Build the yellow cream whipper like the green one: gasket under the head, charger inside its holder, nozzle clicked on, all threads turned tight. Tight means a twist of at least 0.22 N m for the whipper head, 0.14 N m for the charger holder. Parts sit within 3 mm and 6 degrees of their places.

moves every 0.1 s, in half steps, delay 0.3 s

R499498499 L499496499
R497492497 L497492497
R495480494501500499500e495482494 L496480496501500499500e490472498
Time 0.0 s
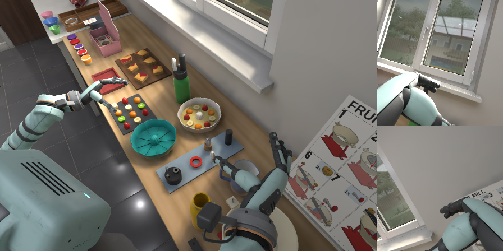C550 R520584305473521594595488530081t513490603i518589604m503590605e539615201 L439625390593533485473533409080t513510603i518411604m503411605e337664356

R495466494e489466488 L496466496e485452495
R493454493e486456488 L495456494e486440497
R495448494e486452491 L495448494e487436501
R499444496e486448494 L497442497500500500500e490432507
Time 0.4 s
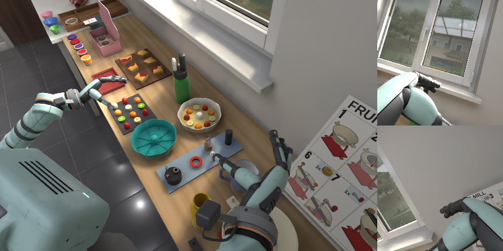C550 R520581305473521594595488530081t513490603i518589604m503590605e539614201 L439622390593533485473533410080t513510603i518411604m503411605e336661356

R501446499e487450495 L500446500e493438507
R503454500e487454495 L500452500e494444505
R501460499e489460494 L500460500e496452504
R500464497e490466495 L500464497e497460503
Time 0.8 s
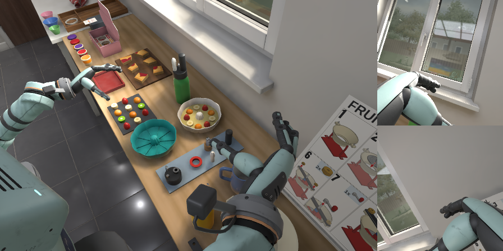C550 R518570304473521594595487530081t513490603i518589604m503590605e535602199 L438612389593533485473534410080t513510603i518411604m503411605e333647356

R499462499e492464497 L500462497e497460503
R499460499e492462497 L500460497e497456503
R500460497e492462497 L499458499e497454503
R501460499e490462495 L499458499e497454503
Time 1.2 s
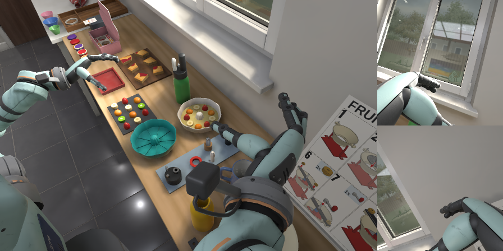C550 R519561304473521594595488530081t513490603i518589604m503590605e533593197 L438603389593533485473534410080t513510603i518411604m503411605e331636356

R501460499e492460497 L501460499e498456504
R501462499e493464498 L501462499e498458504
R501468499e493468498 L500466500e499462501
R501476499e493470495 L500474500499500501500e499468499
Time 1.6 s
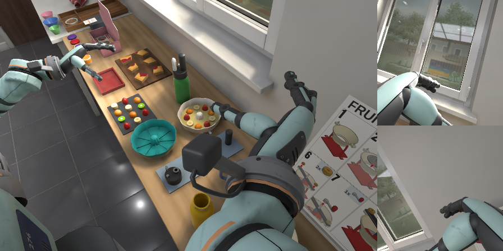C550 R519552305473521594595488530081t513490603i518589604m503590605e531584197 L439593389593533485473534410080t513510603i518411604m503411605e331626357

R501486499e496480496 L500486497e500478497
R501496499499500501500 L500494497
hold
hold
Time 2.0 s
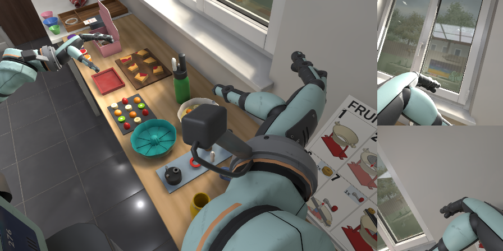C550 R520546305473521594595488530081t513490603i518589604m503590605e529576196 L439587390593533484473533410080t513510603i518411604m503411605e330617357

hold
hold
B499502496
B497506485
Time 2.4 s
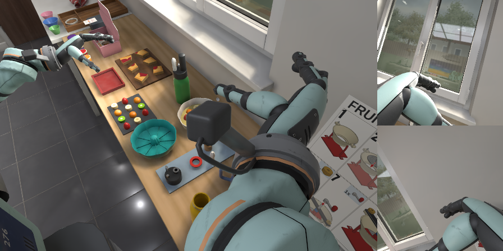C550 R520546306473521594595489530081t513490603i518589604m503590605e529576196 L439587390593533484473533409080t513510603i518411604m503411605e330617357

B494513469
B492520455
L490498504 B490525444
B489528436
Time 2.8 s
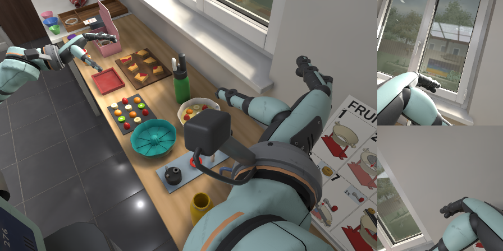C550 R521546302476521595596489527081t513490603i518589604m503590605e527575194 L443587389592533481470533410080t513510603i518411604m503411605e331617359

B489529432
B489529434
B490526439
R502498496 B491522449
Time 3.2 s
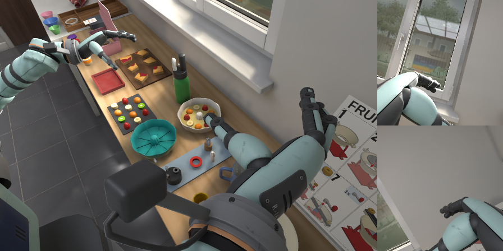C550 R516546290493521597599488509081t513490603i518589604m503590605e506575182 L455587389588533465455533417080t513510603i518411604m503411605e340617378

B493517462
B496510477
hold
hold
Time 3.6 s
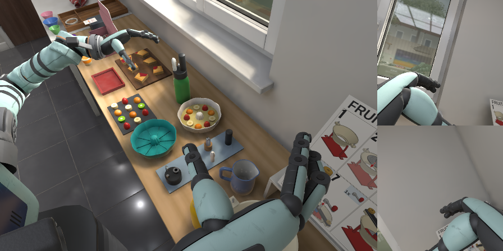C550 R511546280509522597599488493081t513490603i518589604m503590605e480576173 L467587388581533451442533425080t513510603i518411604m503411605e354617396

hold
hold
hold
hold
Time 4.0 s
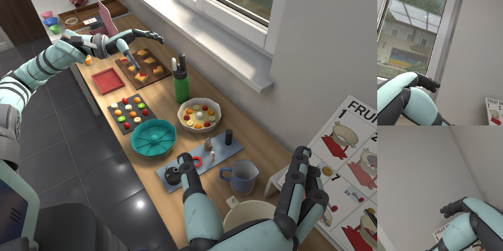C550 R510546276513521597599489489081t513490603i518589604m503590605e474576172 L471587386579533448439533428080t513510603i518411604m503411605e358616400

hold
hold
hold
hold
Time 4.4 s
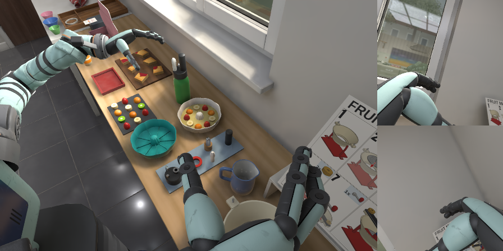C550 R510546276513521597599488489081t513490603i518589604m503590605e475575172 L470587386579533448439533428080t513510603i518411604m503411605e357617400

Re496492498
Re483472491
Re471454483
Re465448483
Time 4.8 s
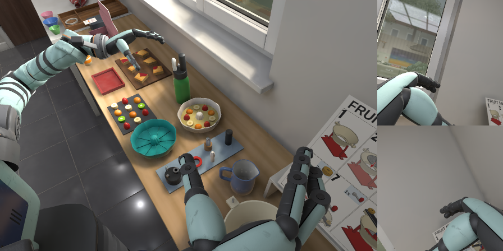C550 R510546276513521597599489489081t513490603i518589604m503590605e475575172 L471587386579533448439533428080t513510603i518411604m503411605e357617400

Re467450487
Re469456490
Re471456495
R495508510499488499500e483474499 L503510494504504502500t500495501i500505501m500506500
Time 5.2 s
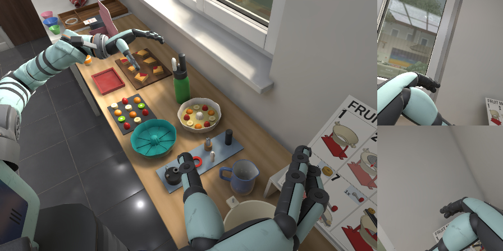C550 R510546277513521597599488489081t513490603i518589604m503590605e469567169 L470587386579533448439533428080t513510603i518411604m503411605e357617400

R490526531496468498500e507498507 L510532491510510502500t500489501i500511501m500511500
R485538546497454497500e525516515 L520558487520518504500t500492501i500509501m500512500
R480540549505448493500e528518518 L528578483528528507500t500495500m500505500
R473538544514448492500e528518518 L531588480532534508500t500499500i500499500m500501500e510454520
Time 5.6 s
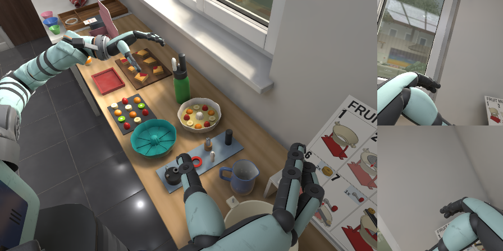C550 R509548279506522597599488497081t513490603i518589604m503590605e464559168 L471589386577535447437534430080t513508604i518414605m503414605e357616400

R467528535524452494500e523506522 L529586481536534510500t500488501i500507501m500503500e530472518
R466522528533458494500e532526523 L528582483539536510500t500498500i500501500m500502500
R469516520543466496500e543562523 L526578481542538510500t500492500i500504500m500503500
R475514512550474498500e546590520 L526576478541540509500t501479498i500512499m500508499
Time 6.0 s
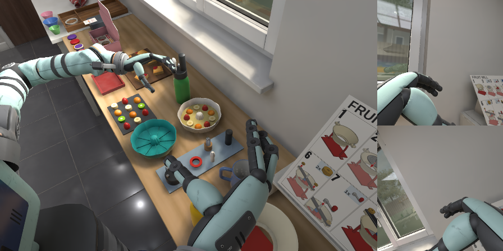C550 R504557289470517594593482533081t513490603i518589604m503590605e469562171 L477608382563550441422543454067t513500605i518421606m503422605e359611402

R486512505555488501500e543608526 L526574478541540509500t500500499i500499500m500501500
R496514501556500505500e536610530 L526572478541538509500t500508499i500496499m500497500
R503518497553512508500 L525572480542538510500
R509526495549522512500 L525574480542538510500t500508500
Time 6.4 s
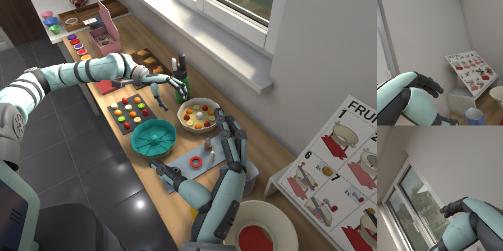C550 R498560293449488585583466544081t513490603i518589604m503590605e477574176 L483627378542572444411545492043t513485605i518430606m504428605e371618404

R514536495543530517500 L525576477539536510500i500499500
R517546498537538520500 L528578477539536510500
R517554501530542524500 L528584477541538509500
R515562502523544525500 L525588477538536509500
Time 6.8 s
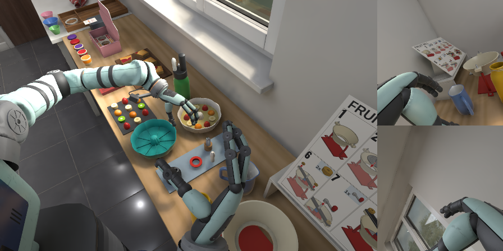C550 R499563293458457580588459523081t513490603i518589604m503590605e483597183 L488643374523587458411537528060t513497604i518424605m503423605e386622405

R513568505516544526500e481594559 L522590480537534507500
R508574506507546529500e472588561 L515582484531528507500
R502580509503546530500e463586564 L506566489524520505500
R494582511499544531500e459578565 L500542494514512503500
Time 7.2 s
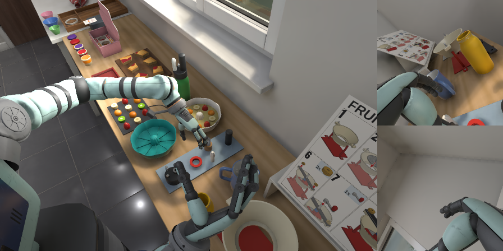C550 R505575293493434575595474486081t513490603i518589604m503590605e482620194 L494664370508598481422518560062t513498604i518423605m503423605e401627402

R488586514493542534500e452574566 L497516497
R484588518486540535500 L499500499501500499500
R478586517483538535500
R474584519479536536500e438550565
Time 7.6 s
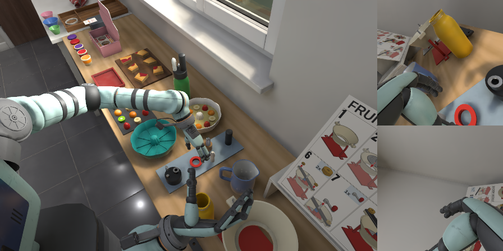C550 R507596296538437568586498449081t513490603i518589604m503590605e474639208 L496680369501600498434503575062t513498604i518423605m503423605e410631397

R468584521476534539500e452530563
R461584522473530539500e454524559
R457582521472526537500e448522556
R454580524470522536500e441522554
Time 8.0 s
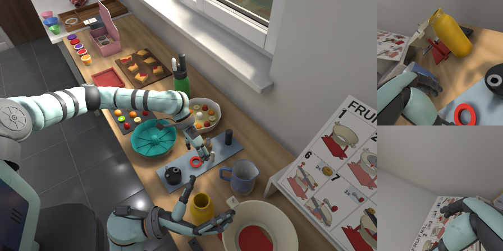C550 R504614299568458560569509428081t513490603i518589604m503590605e461653222 L496680369502600498433503575062t513498604i518423605m503423605e410632397

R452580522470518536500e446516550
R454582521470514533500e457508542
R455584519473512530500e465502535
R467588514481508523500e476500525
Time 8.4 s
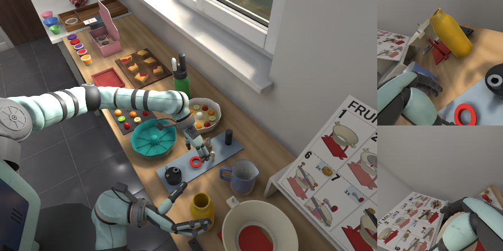C550 R494637306588497548548508413081t513490603i518589604m503590605e449658235 L496680369502600498433503574062t513498604i518423605m503423605e410632397

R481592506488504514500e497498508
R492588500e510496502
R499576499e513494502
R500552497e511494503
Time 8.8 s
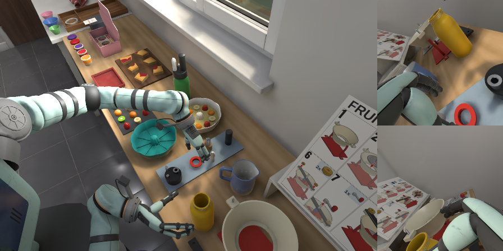C550 R486658309589522539540500408081t513490603i518589604m503590605e441660242 L496680369502600498433503574062t513498604i518423605m503423605e410632397

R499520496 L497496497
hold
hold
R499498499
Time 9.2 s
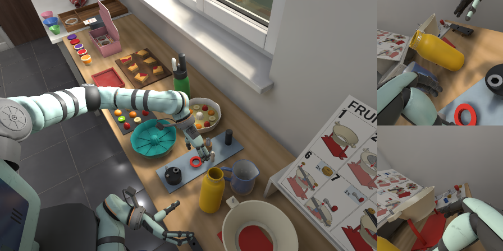C550 R486673309589523539540500408081t513490603i518589604m503590605e443659243 L496680369502600498433503574062t513498604i518423605m503423605e410632397

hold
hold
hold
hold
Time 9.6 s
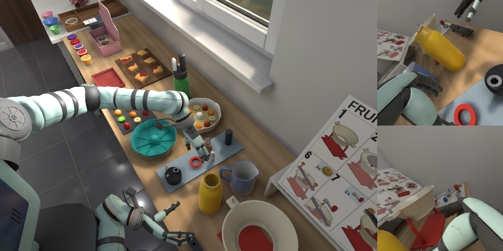C550 R486673309589524539540500408081t513490603i518589604m503590605e443659243 L496680369502600498433503574062t513498604i518423605m503423605e410632397

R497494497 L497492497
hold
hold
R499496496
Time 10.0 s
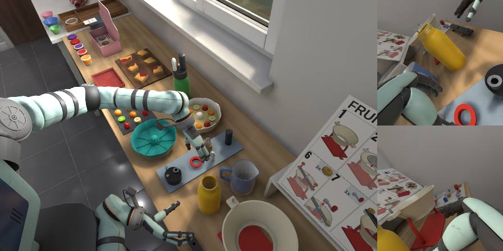C550 R486673310589524539540500408081t513490603i518589604m503590605e443659243 L496679369502600498433503574062t513498604i518423605m503423605e410632397

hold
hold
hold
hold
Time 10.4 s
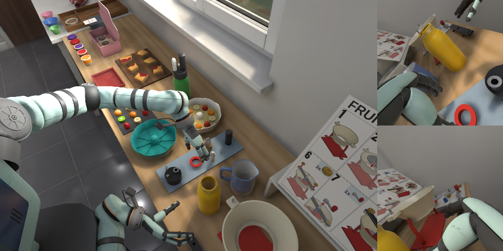C550 R486673309589524539540500408081t513490603i518589604m503590605e443659242 L496679369502600498433503574062t513498604i518423605m503423605e410631397

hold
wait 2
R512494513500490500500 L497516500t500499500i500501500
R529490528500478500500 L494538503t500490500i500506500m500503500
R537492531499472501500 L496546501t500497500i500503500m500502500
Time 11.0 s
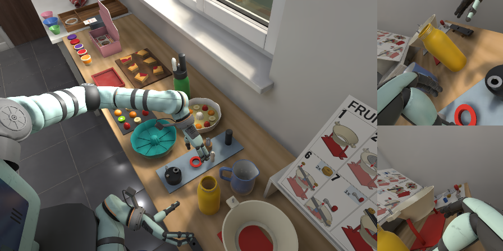C550 R486673309589524539540500408081t513490603i518589604m503590605e443659242 L496679369502600498433503574062t513498604i518423605m503423605e410631397

R537494531499470501500 L497544500500498500500t500490500i500507500m500504500
R535498533500468500500 L499540499t500503500i500499500m500501500
R535500533501466501500 L499532499
R537504534501472501500 L496518498
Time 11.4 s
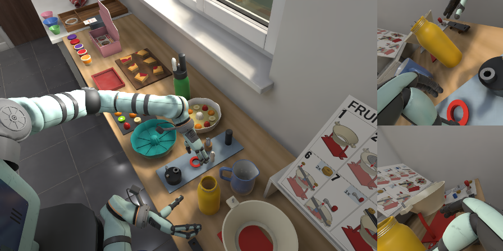C550 R491672315583524550552500414081t513490603i518589604m503590605e452654242 L495686369502600498433503574054t513493605i518427605m503425605e409635395

R535506535500480500500 Lt500502500
R531506534499488501500
R526506528 L499498499t500501500
R514502515
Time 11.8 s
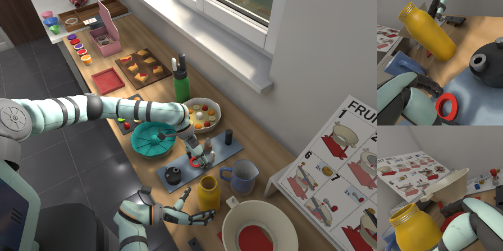C550 R499673323569524568570500429081t513490603i518589604m503590605e465644242 L495694369502600498433503574056t513495605i518427605m504426605e409638392

R501498501500500500500 Lt500502500
R499496496
hold
Rt500502501i500498501m500497500
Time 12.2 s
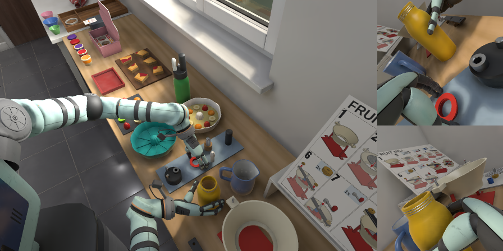C550 R505675330565524572574500433081t513490603i518589604m503590605e467640248 L495694369502600498433503574056t513495605i518426605m504426605e409638392

R500498500t500505501i500495501m500495500
Rm500495500 L497498500
Rt500506500i500495500m500495500 Lt500502500
Rt500506500i500495500m500495500
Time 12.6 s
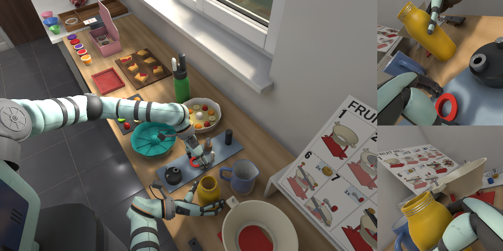C550 R505675330565524572574500433081t513490603i518589604m503589605e467640248 L495694369502600498433503574056t513495605i518426605m504426605e409638392

Rt500506500i500495500m500495500
Rt500506500i500495500m500495500
Rt500506500i500495500m500495500 Lt500503499
Rt500501500i500501500m500499500
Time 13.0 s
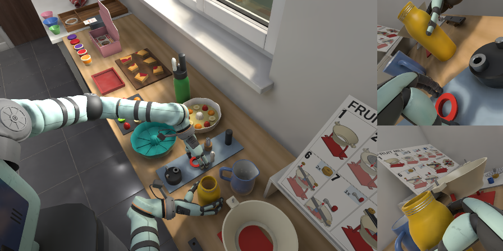C550 R505675330565524572574500433072t513497604i518581605m504583605e467639248 L495694369502600498433503574056t513495605i518426605m504426605e409638392

Rt500515500i500491501m500496500 L497496500t500497500i500505500m500504500
Rt501531497i499481500m500490499 L499490499t500495500m500505500
Rt503544491i499471497m500485498 L499488499i500505500m500505500
Rt503542491 Lt500495500i500505500m500505500
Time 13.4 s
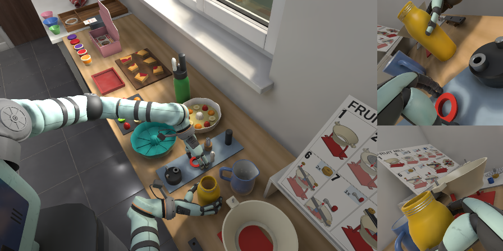C550 R505675330565524572574500433066t513501604i518579605m504579605e467639248 L495694369502600498433503574056t513495604i518426605m504426605e409638392

Rt503543490i500471496m500483498 L499494496t500495500i500505500m500505500
Li500505500m500505500
Lt500501500i500499500m500505500
L499496499i500499500m500505500
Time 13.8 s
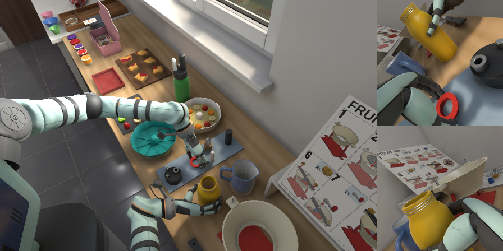C550 R505675330565525572574500433061t513504605i517577605m503578605e467639248 L495693370502600498433503574045t513490604i518433605m504432605e409638393

L499486499m500502500
L499460499t500495500i500503500m500499500
L499432499
L497406497500498500500t500496500
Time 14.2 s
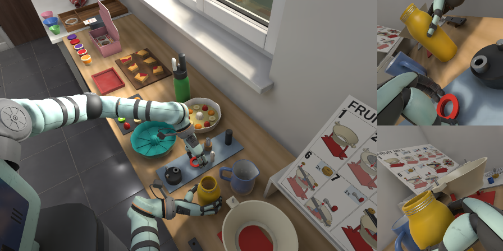C550 R505675330565525572574500432061t513504605i518577605m503578605e467639248 L495692369502600498433503574042t513490604i518434605m504438605e409638393

L499394493i500502500m500502500
L502392482500498500500t500498500i500502500
L507402461499496501500t500498500m500502500
L513420434499496501500t500497500i500504500m500504500
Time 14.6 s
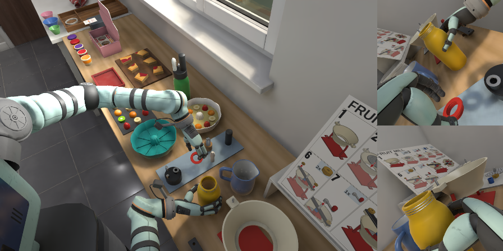C550 R505675330565525572574500433061t513504605i518577605m503578605e467639248 L495679369502600498432503573038t513487604i518436605m504436605e408631398

L519440414500496500500t500496500i500505500m500505500e547490489
L522456403500496500500t500496500i500505500m500505500e556502478
L514476430t500496500i500505500m500505500
L504490472t500496500i500505500m500505500
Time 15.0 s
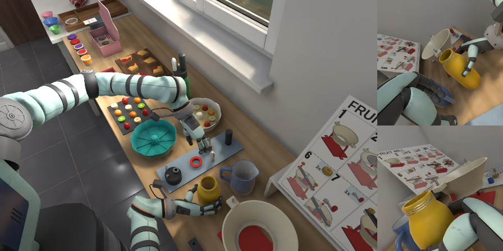C550 R505675330565525571574500432061t513504605i518577605m503578605e467639248 L498657359502600498430502571032t513484604i518440605m504439605e413621401

L497496494t499496500i500505500m500505500
Lt499496500i500505500m500505500
Lt500496500i500506500m500505500
Lt500496500i500506500m500506500
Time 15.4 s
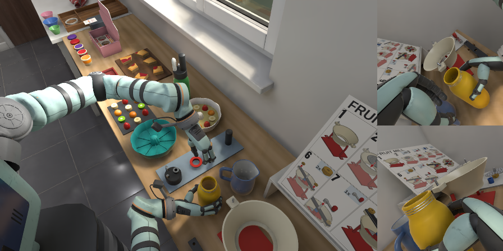C550 R505675330565525572574500432061t513504605i518577605m503578605e467640248 L501653347502600498429502570021t513480604i518446605m504446605e421621398

Lt500495500i500506500m500506500
Lt500495500i500506500m500506500
Lt500495500i500505500m500505500
Lt500495500
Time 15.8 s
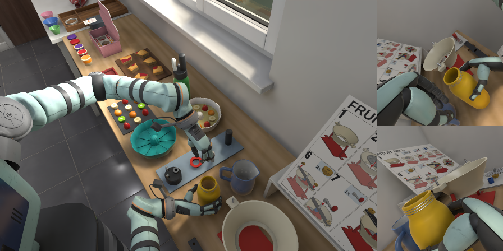C550 R505675330565525572574500433061t513504605i518577605m503578605e467640248 L500653347502600498429503570010t513475604i518452606m504452606e421622398

L497500503t500502500i500493499m500492499
L495510513t500509500i500485500m500485500
L490520525t500515500i500480501m500482500
L489530538500502500500t500517500i500480500m500482500
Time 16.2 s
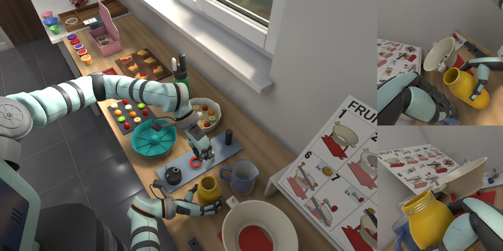C550 R505675330565525572574500432061t513504605i518577605m503578605e467640248 L500653347502600498429503570000t513470605i518457606m504457606e421622398

L487536545t500518500i500481500m500481500
L485542549501504499500t500516500i500485499m500484500
L487546548t500510500
L487548542500504500500
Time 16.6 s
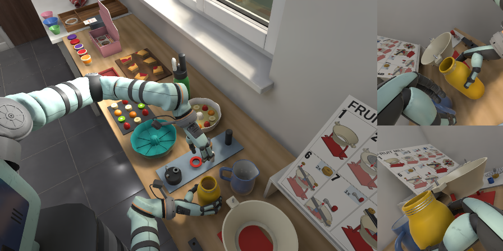C550 R505675330565525572574500433061t513504605i518577605m503578605e467640248 L499659354502600498430503571036t513485605i518436606m504437605e417623399

L489550538
L490554531501502501500
L492550521503502500500
L495540510501502499500
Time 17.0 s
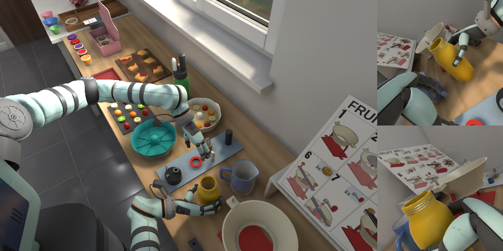C550 R505675330565525572574500433061t513504605i518577605m503578605e467640248 L496670365502600497432503573061t513497605i518424605m504424605e411627400

L496526504
L497510500
hold
hold
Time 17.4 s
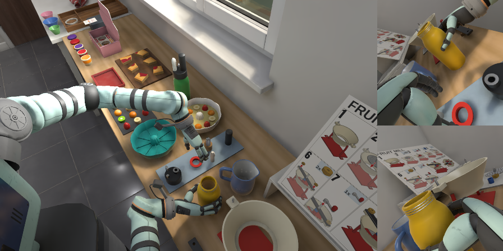C550 R505675330565525572574500433061t513504605i518577605m503578605e467640248 L495681370502600498433503574062t513498605i518424605m504423605e409631398

L500512497i500502500m500502500
L502528496t500498500m500501500
L502534496t501487500i500509500m500505499
L500534497t500499500i500501500m500501500
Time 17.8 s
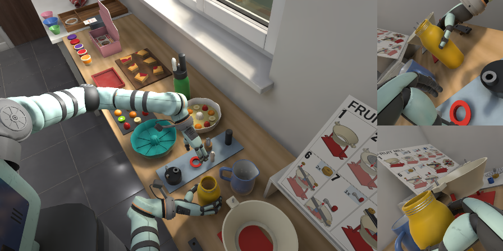C550 R505675330565525572574500433061t513504605i518577605m503578605e467640248 L495682370502600498433503574061t513498605i518424605m504424605e408632397

L499530499t500489500i500508500m500505500
L497524497t499504499i500497500m500499500
L497514497i500497500
Lt500506500
